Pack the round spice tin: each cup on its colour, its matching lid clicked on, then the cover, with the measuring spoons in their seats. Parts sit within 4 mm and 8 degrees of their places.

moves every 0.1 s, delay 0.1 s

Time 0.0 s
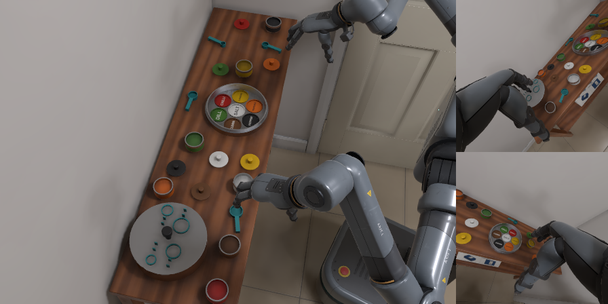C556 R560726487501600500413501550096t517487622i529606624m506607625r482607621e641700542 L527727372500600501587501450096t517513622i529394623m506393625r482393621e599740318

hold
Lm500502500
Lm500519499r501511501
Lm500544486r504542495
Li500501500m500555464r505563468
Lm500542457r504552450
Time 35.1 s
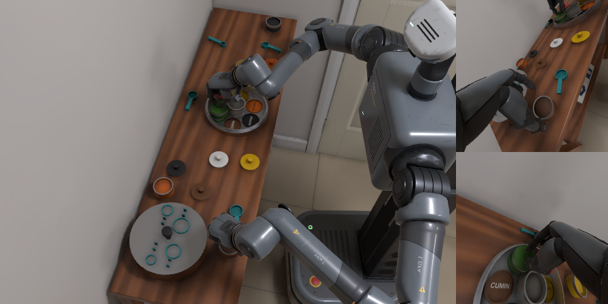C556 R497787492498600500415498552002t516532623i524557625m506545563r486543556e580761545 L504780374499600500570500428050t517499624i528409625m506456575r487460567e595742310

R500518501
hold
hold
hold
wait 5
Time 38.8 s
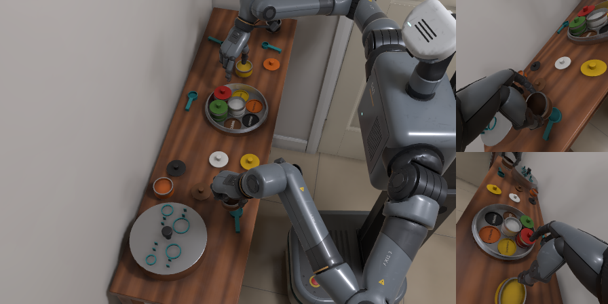C556 R511781525500600499440499420050t517501623i528591625m506543575r487540567e610744560 L505776406501600500587499450034t516490623i526423625m506456565r487459557e575753321

R510504523500472500500 L502496552500489500500
R510504522500472499500 L502497551500489500500
R509504520501474499500 L502497551500488501500
R507503518501478500500 L503496551500488501500
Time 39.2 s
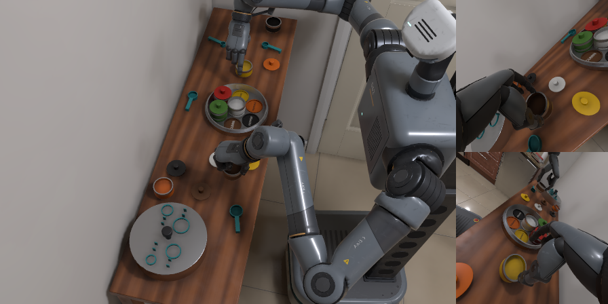C556 R515783535500600499478499402050t517501623i528591625m506543575r487540567e605745560 L506775429501600499594499466035t516490623i526423625m506455564r487458557e557759340

R504501511500487500500 L503496551500489500500e473497553
R502500503 L502496551500489500500e477494553
L502496551501489501500e482494555
L503496551501489501500e487493556
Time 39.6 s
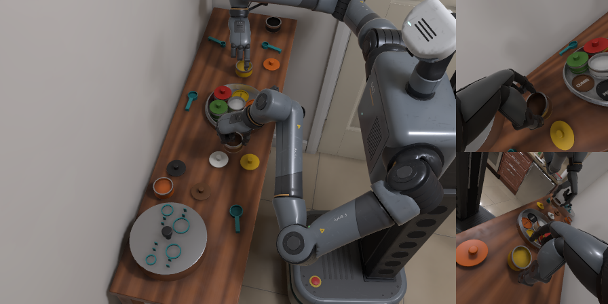C556 R517783540500600499499499400050t517501623i528591625m506543575r487540567e601744559 L507774451501600499599499483035t516490623i526423625m506455564r487458557e545758363

L503498551500489500500e489484554
R500500500 L502501549500489500500e489473547
L502508537501491501500t504483499r500499500e491474533
L501513522501493501500e495483519
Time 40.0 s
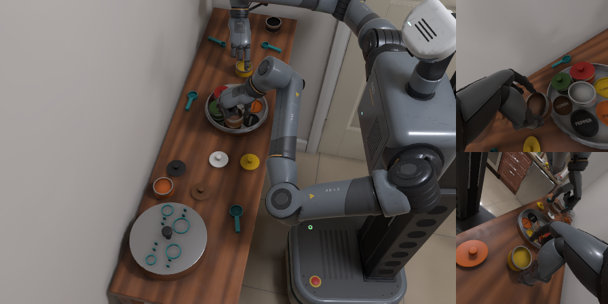C556 R517783539500600499499499400050t517501623i528591625m506543575r487540567e601744559 L508773474501600499600499500035t516490623i526423625m506455564r487458557e540751387

L500510509e498492509
hold
L500500499
hold
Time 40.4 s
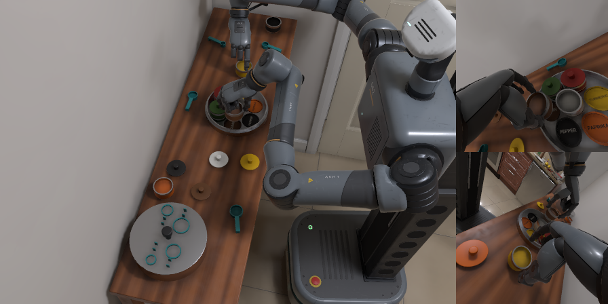C556 R517783539500600499499499400050t517501623i528591625m506543575r487540567e601744559 L508777480500600499600500507035t517490624i526423625m506455564r486457557e539746392

L500500500
L498504500
L496509500e498496499
L497515500e496490497
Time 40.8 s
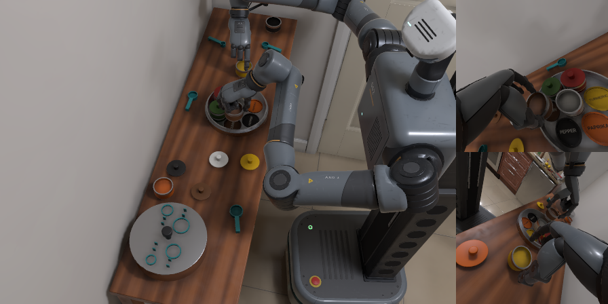C556 R517783539500600499499499400050t517501623i528591625m506543575r487540567e601744559 L508777480500600500600500507035t517490624i526423625m506455564r486457557e539746392

L499518500e496490496
L501517500e497492497
L500514499e499498498
L500512499e500501499
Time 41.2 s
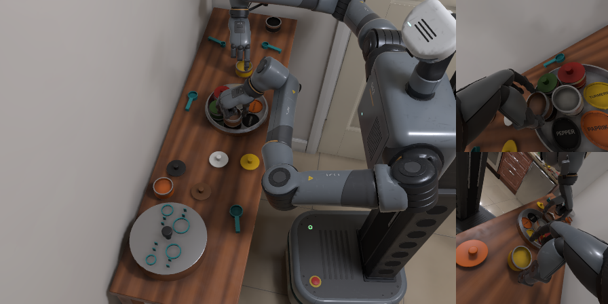C556 R517783539500600499499499400050t517501623i528591625m506543575r487540567e601744559 L507785480500600500600500507035t517490624i526423625m506455564r486457557e537743391

L500510500
L500505500
hold
hold
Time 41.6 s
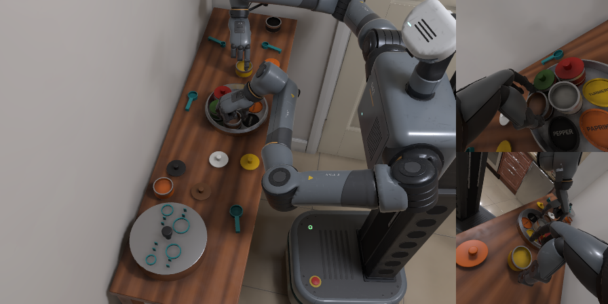C556 R517783539500600499499499400050t517501623i528591625m506543575r487540567e601744559 L507789480500600500600500507035t517490624i526423625m506455564r486457557e537743391

R500507498501500500500t500507500i499494500 L500499500t501492500i499508499
R500515497 Lt500501500i500501500
R501517497t500507500i499494500 L499499500i500499500
R501515499t500506500i499494500 Lt500501500i500498500
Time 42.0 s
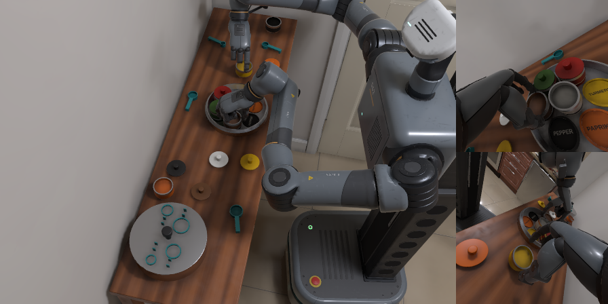C556 R517787539500600500499500400043t517506623i527587625m506543575r487540567e601745559 L507789480500600500600500507036t517491624i526423625m506455564r486457557e537743390

R500511500t500505500i499494500 L500499500t500501500i500498500
R500506500t500504500i499495500 L501497500t500502500i500497500
Rt500499500i500500501 L500485500t500507500i501490500m500501504r500502504e497490500
Rt501504501i500495500m500500499r500500499 L499473498t500508500i501489500m500500506r500502506e493476497
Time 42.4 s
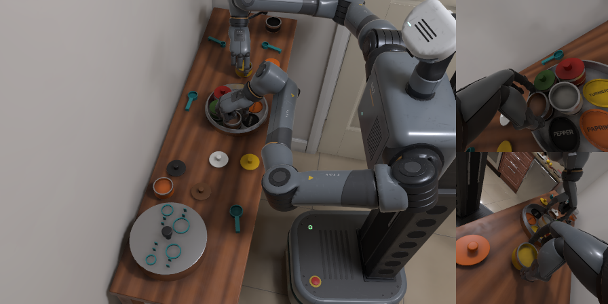C556 R517791539500600500499500400035t517511623i527581625m506543575r487540567e602747559 L507788480500600500600500507039t517493624i527420625m506455564r486457557e537743391

Rt501511500i499489499m500500497r500500497 L495469488t500504500m500500506r500502507e492475488
Rt501516499i499484497 L491473476500501500500m500500506r500501505
Rm500500497r500500497 L487487464500502499500m500501505r500501504
Rt502516498i499484497m500500497r500500497 L484501456500502499500i500499500m500501504
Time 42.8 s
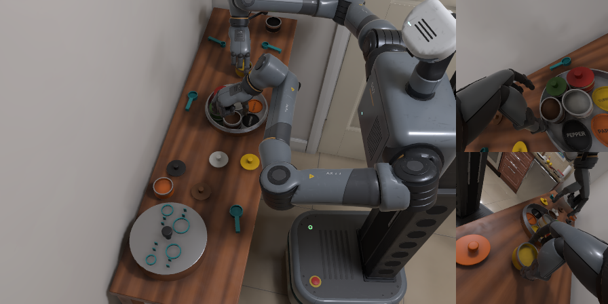C556 R518791539500600500499500400033t516512624i527580625m506544573r487540564e602748559 L505776475500600500600500506050t517499624i528409625m506455571r487459564e535735385

Rm500500497r500500497 L483508454
R500498500t503517498m500500497r500500497 L483509455500501500500r500500501e507502456
R500487500m500500497r500500497 L484509455500502500500e510502457
R500474498 L484509455e513506459
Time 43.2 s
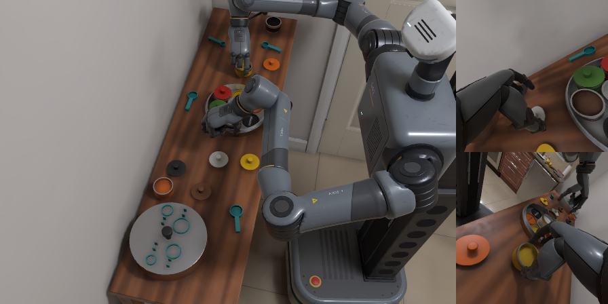C556 R517791538500600500499500400033t516512623i526579625m506544569r487540561e602747559 L497778456500600501600500504050t517499624i528409625m506456574r487460566e536736366

R499466490500495500500m500500497r500501498 L484509454500502500500
R498466481500490500500 L483509454
R496475469500487500500 L483509454500502499500
R494487459500487500500m500501498r500501499 L484509456
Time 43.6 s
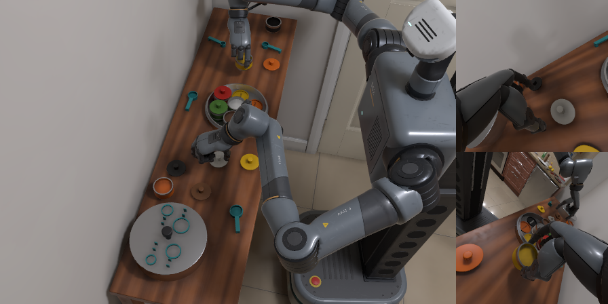C556 R517778534500600500506500400033t516512623i526579625m506544566r487541558e598744559 L490782436500600501600500501050t517499624i528409625m506456574r487460567e543738348

R493494455500487500500 L487508463500501500500
R494499457500487500500 L490505473
R496507468500490500500 L494502485
R498513481500493500500 L498501496499500500500
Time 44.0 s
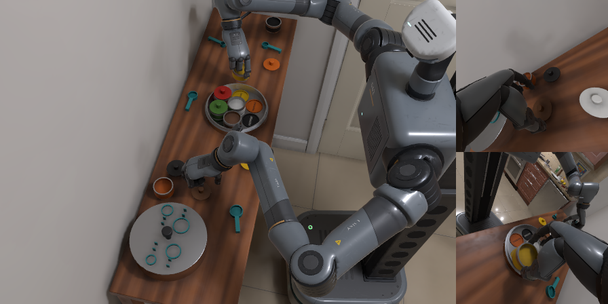C556 R514775516500600501526501403033t516512623i526579625m506545564r487542557e588746556 L484785420500600501600500499050t517499624i528409625m506456574r487460567e550737337

R500510492499496500500
R500503498 L501500501
L501500500
hold
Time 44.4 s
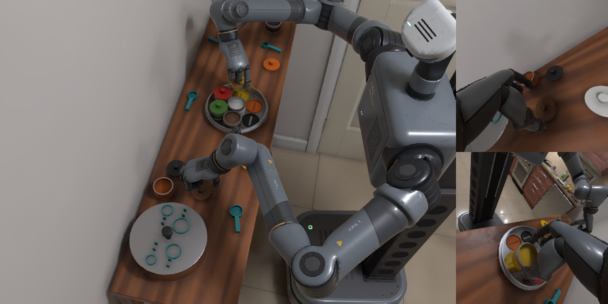C556 R514779511500600500533500405033t516512623i526579625m506545564r487542557e585748554 L484785419500600500600500499050t517499624i528409625m506456574r487460567e550737336

R500500500 Lt500498500i500503500
R501504499 Lt500492500i499508500
R503509498 Lt500488500i499512500
R502514498 Lt500489500i499512500
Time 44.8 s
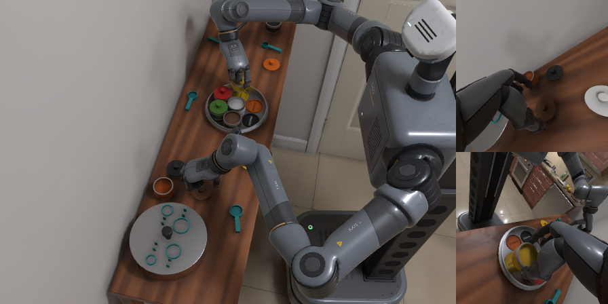C556 R514779510500600500532500405033t516512623i526579625m506545564r487542557e586748554 L484785419500600500600500499046t517497624i527412625m506456574r487460567e550737336

R501518499 Lt500490500i499512500
R500518500 Lt500491500i499510500
R500515500 Lt500492500i499505500
R500512500 Lt500501500
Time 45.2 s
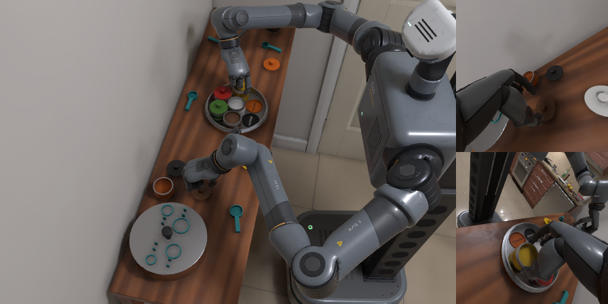C556 R514786510500600500533500405033t516512623i526579625m506545564r487542557e587751553 L484785419500600500600500499025t517484624i526427625m506456574r487460567e550737336

R500509500 Lt500499500i499507499r500500499
Li500502500r500499500
R501501500 Lt500497500i500502500
Lt501491499i500506499m500500499r500500499
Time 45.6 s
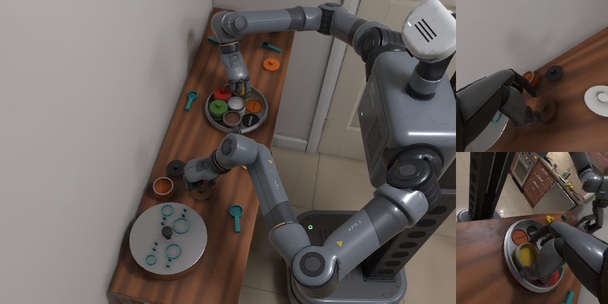C556 R514790510500600500532500405033t516512623i526579625m506545564r487542557e587752553 L484785419500600500600500499020t517481624i525433625m506456574r487460566e550737336

Lt500498500i500499500m500500501r500501500
Rt503512499i499488499 L500501500t500498500i500501500
R500499500t501504500i500496500 L500509500t500496500i500503500m500500501r500500501e500500500
Rt500499500i500501500 L500517500i500504500
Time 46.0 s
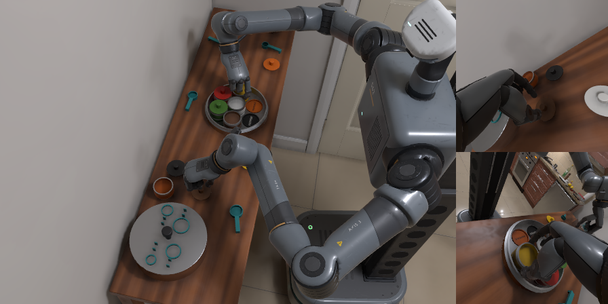C556 R514790510500600500533500405034t515512623i526579625m506545564r487542557e588752553 L484785419500600500600500499015t517477624i525433625m506456575r487460566e550737336

R500499500i500501500 L499518500t500495500i500504500
Rt500498500i500501500 L500516500t500496500i500504500
Rt500498500i500502500 L500510499t500496500
R501496500t500494500i500505500m500500502r500499501 L501505499t500496500i500504500
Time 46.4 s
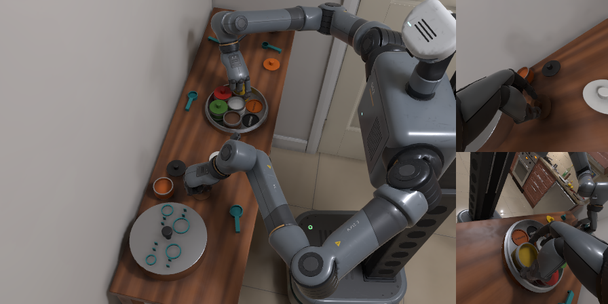C556 R514790510500600500532500405037t515510624i527582625m506545564r487542557e588752553 L483793419500600500600500499007t517471624i525438625m506456575r487460567e550740337

R501482500t501491500i501510500m500499505r500499505 L501502500t500496500i500504500
R498469501500502500500i501508500m500500506r500499505 Lt500498499i500502499
R488468508500507500500t501496500m500500506r500499506 L500501500t500493498i499507497m500500498r500500498
R478476515500511500500m500500506r500499505 Lt501487496i499512495m500500497r500500497
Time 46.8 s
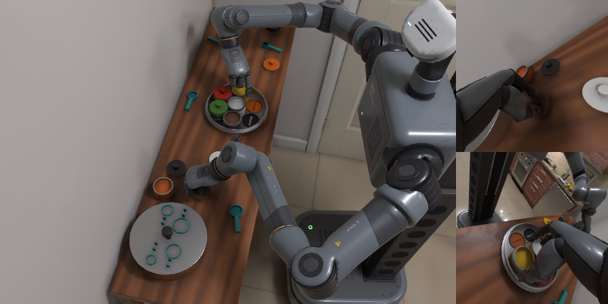C556 R514783510500600500531500405049t516502624i528590625m506544568r487541561e587750554 L484794419500600500600500499003t517469624i525441625m506456575r487460567e550740337

R480498515500511500500 Lt502486496i499514495m500500497
R487517509500508500500m500500503r500500502 Lt503486496m500500497r500500497
R494517504500505500500r500500501 Lt503486496m500500497r500500497
L501498501m500500497r500500497
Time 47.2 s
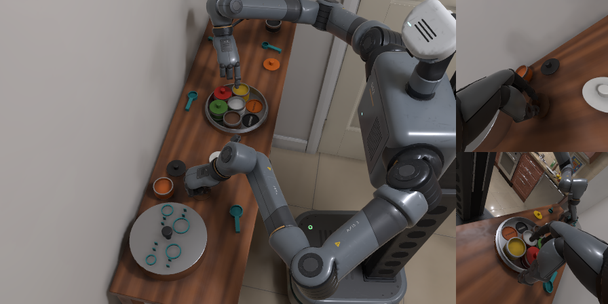C556 R507781516500600500517500401050t516501624i528591625m506544574r487540566e584749553 L483794419500600500600500499001t516467623i524443624m506456572r487460564e550740337

L503487506m500500497r500500497
L505475514
L511475529t504486496m500500497r500499497
L516480542e482496526
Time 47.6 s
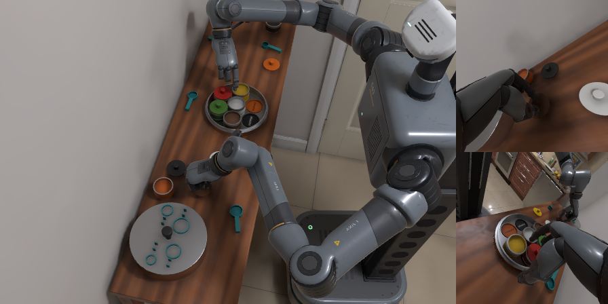C556 R506782516500600500515500401050t516501624i528591625m506544575r487540566e584749553 L485789421500600500600500499001t515467623i524442624m506456568r487460560e549739338

L518485548i499514494m500500497r500499498e480498534
L519488549e482500536
L519490549e484502539
L519489549t505486496m500499499r500499499e486501542
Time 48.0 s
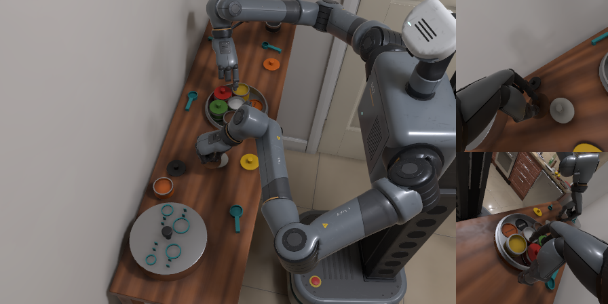C556 R506782516500600500515500401050t516501624i528591625m506544575r487540566e584749553 L492782441500600500600500499001t515467623i524442624m506456565r487459557e541738352

L519489549e488498544
L519489549500501501500e491497544
L519491549e494496546
L519494547e497496545
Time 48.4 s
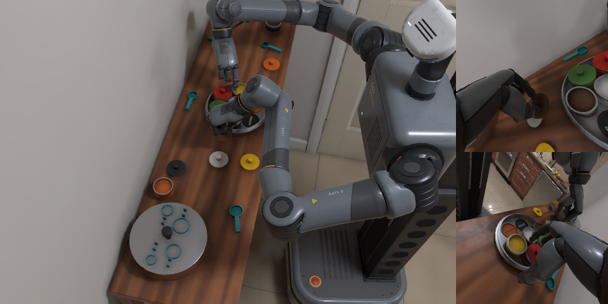C556 R506782516500600500515501401050t516501624i528591625m506544575r487540566e584749553 L501777463500600500600500498002t516467623i524442624m506455564r486458557e536738372

L515502537501500500500e500499536
L510509525
L505507512
hold
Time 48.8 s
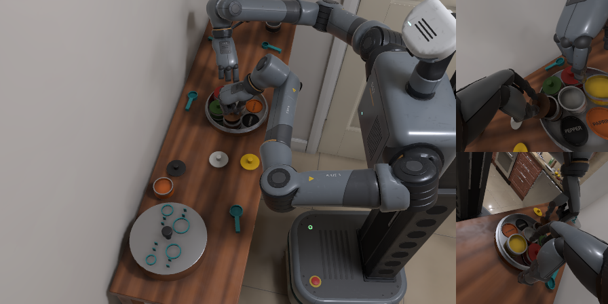C556 R506782516500600500515500401050t516501624i528591625m506544575r487540566e584749553 L507778479500600500600500498002t516467623i524442624m506455564r486458557e535737387

hold
hold
L500501500
L499504501
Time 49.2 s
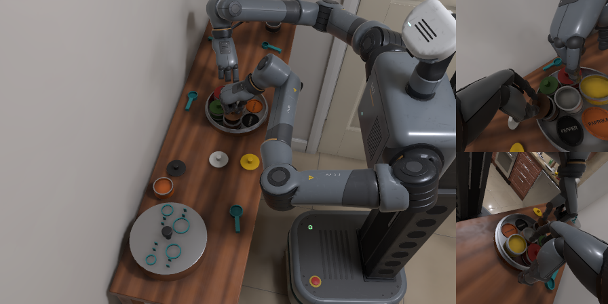C556 R506782516500600500515500401050t516501624i528591625m506544575r487540566e584749553 L508778480500600500600500498002t516467623i524442624m506455564r486458557e536738388

L498507502
L499511501
L500514500
L500514500t506485495
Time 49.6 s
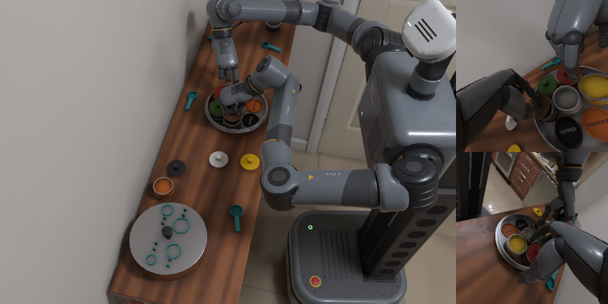C556 R506782516500600500515500401050t516501624i528591625m506544575r487540566e584749553 L507782481500600500600500498002t516467623i524442624m506455564r486458557e536739388

L500513500
L501511500
L501513500
L500515500
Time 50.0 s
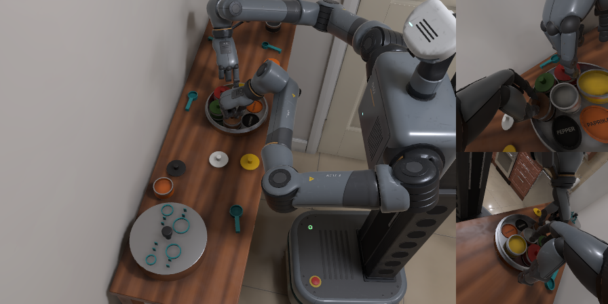C556 R506782516499600500515501401050t516501624i528591625m506544575r487540566e584749553 L507785481499600501600501498001t516467623i524442624m506455564r486458557e536741388

L500516500t502486496i499513495
hold
L499516500
hold
hold
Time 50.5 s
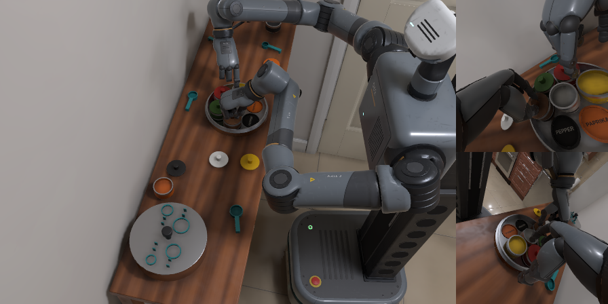C556 R507782516499600501515501401050t516501624i528591625m506544575r487540566e584749553 L507785481499600502600501498001t515466623i524442624m506455564r486458557e537741388

R498490491t500505500i499495500 L499508500499500499500t501493499i499507498
R498480483499501499500t500511500i499489500 L500502500500500499500t501500500i500501500
R498485487t500512500i499489500 L500501500t500501500i500499500
Rt500511500i499489500 L500501500t501501500i500498500
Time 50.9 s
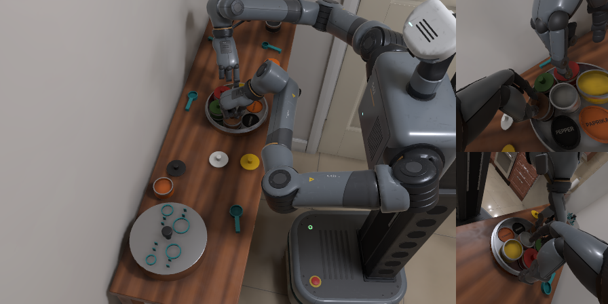C556 R506778512500600500515500401043t516505624i527586625m506544575r487540566e583749553 L507785481500600502600500498002t514467623i525442624m506455564r486458557e537741388

R500499500t500510500i499488500 Lt500502500i500498500
Rt500508500i499495500 L501498500t500503500i500497500
R500500500t500507500i499494500 L500485500t501509500i501491500m500501504r500501504
Rt501500500i500495499e502496502 L501473496t502507500m500501507r500502506
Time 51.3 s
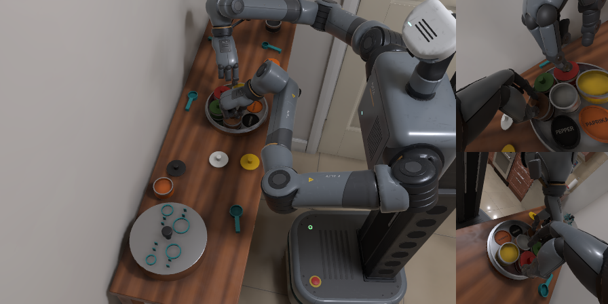C556 R506776511500600500514500401024t517518624i526573625m506544575r487540566e582748553 L507785481500600502600500498006t515470623i525439624m506455564r486458557e537741388

Rt500499500i500497500 L507479480m500501507r500502507
Rt500500499i500499500 L514492462499500500500t501502501m500500506r500501505e498499465
Rt500507499i499494499m500500499r500500499 L517504453m500500504r500500504
R499500495500501500500t500502500i500501500m500500501r500500501 L517512452
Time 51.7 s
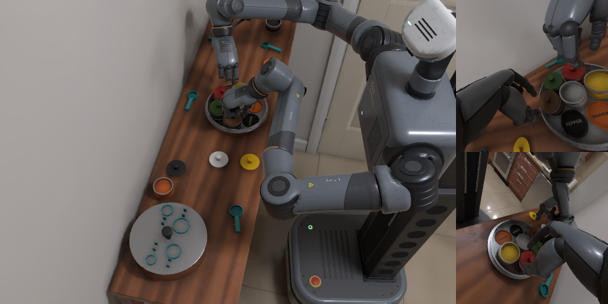C556 R506776511500600500514499401021t517520624i526569625m506544575r487540566e583748553 L510777473500600501600500498016t516477623i526431624m506457572r487460564e535739380

R496500477500502500500t500503500i500498499m500499500r500501500 L517516453m500500502r500500502
R494501457500503500500t500499501i500504501m500500501r500500501 L516516455
R492503447500503500500 L514513461e512502464
R492505445500504500500 L511510470499499499500
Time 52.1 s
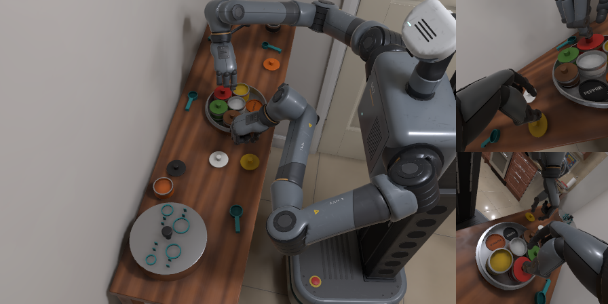C556 R505777501500600500512500401016t517523623i525568624m506544575r487540566e580749551 L517783453499600501600501498017t516477624i526431624m506457575r487460567e540744360

R492505446500504500500 L506506484
R492505447499504501500 L502502496499500500500
R492506447499504501500
R492506447500504500500
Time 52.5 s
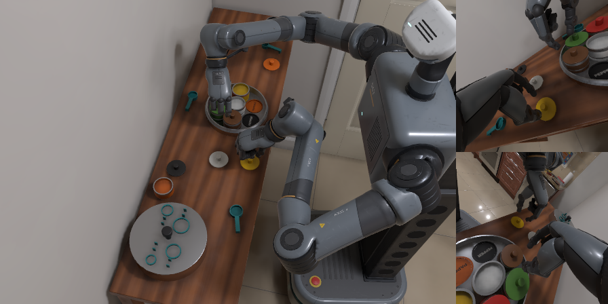C556 R501779477501600500506500400018t517523624i526570625m506544575r487540567e570754543 L520785444500600500600500499017t516477624i526431624m506457575r487460567e543744352

R492507446500504500500
R493510448499503501500
R495515460499503501500
R496517474499503500500
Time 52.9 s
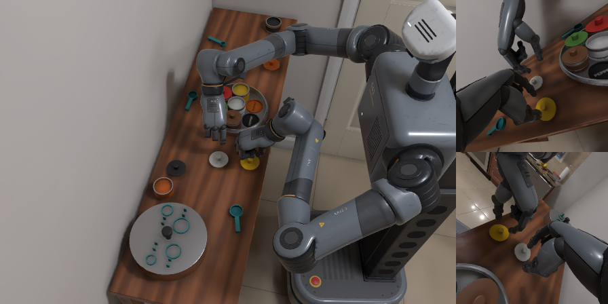C556 R498782454501600500501500400018t517523624i526570625m506544575r487540567e561757532 L520785444500600500600500499017t516477624i526431624m506457575r487460567e542744353

R498512488
R500505497
R500501500500500501500
hold
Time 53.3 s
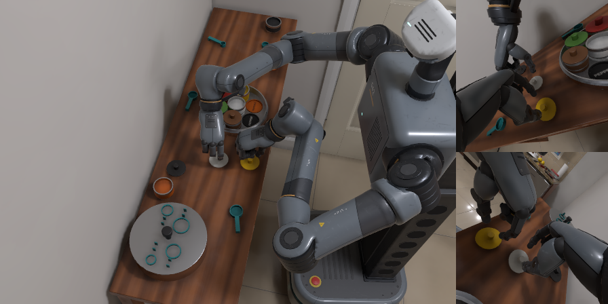C556 R497787447501600499499499400018t517523624i526570625m506544575r487540567e559760528 L520785444500600500600500499017t516477624i526431624m506457575r487460567e542744353

R500501500t500505500i500496500
R500508501t500507500i499493500
R500516501
R500518500t500506500i499493500
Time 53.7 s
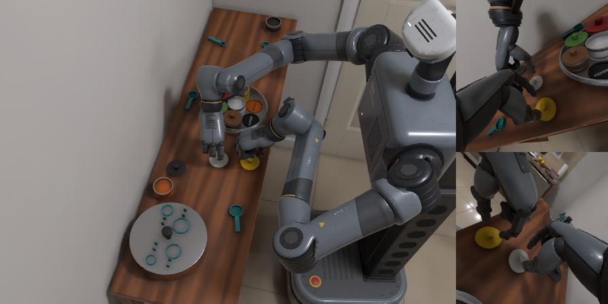C556 R497788447500600500499500400013t517526624i525567625m506544575r487540567e559760528 L520785444500600500600500499017t516477624i526431624m506457575r487460567e542744353

R500516500501501501500t500505500i499493500
R500511500t500505500i499493500
R500505500500500500500i499492499
R500503501t501506498i500493497m500500499r500500499
